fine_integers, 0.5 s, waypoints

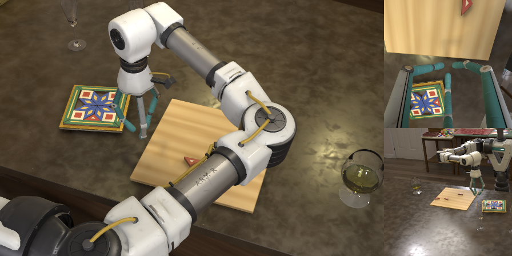R 546 -23 878, 0 1 -100, -94 35 0, 23, tips 0 -17 199, 16 9 200, -15 9 200. Base. Camera -239 -502 1820, 64 28 -72, 40 -92 0
54555,-2339,87824,-17886,25737,57,2259,0,-1735,19943,1589,896,19955,-1524,859,19974,0,0,0

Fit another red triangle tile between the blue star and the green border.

52867,-16419,87099,-22867,21469,30,2255,0,-1718,19939,1560,927,19968,-1459,859,19969,-9,10,-1
